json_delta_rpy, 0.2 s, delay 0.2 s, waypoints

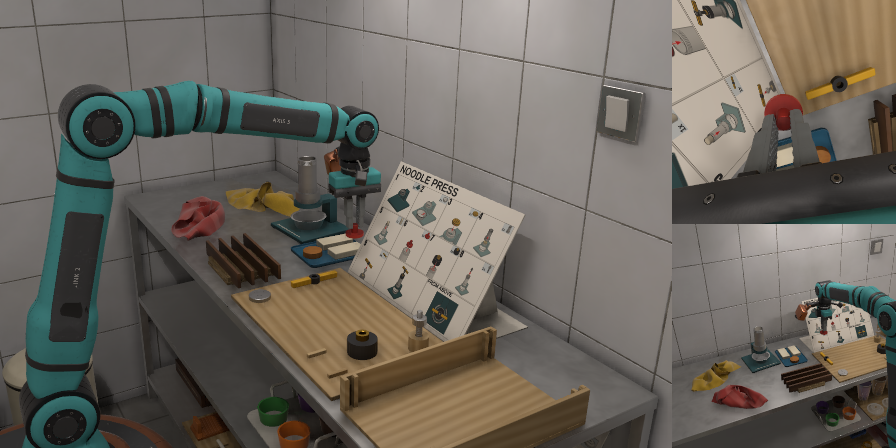R 742 99 158, 0 0 -100, -100 -2 0, 15. Camera 171 -1348 767, 32 87 -37, 94 -34 0

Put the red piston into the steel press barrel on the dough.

{"arm": {"position": {"x": 0.2, "y": 117.7, "z": 48.7}, "rotation": {"roll": 0.1, "pitch": 0.3, "yaw": -1.5}, "grip": 0.00}}
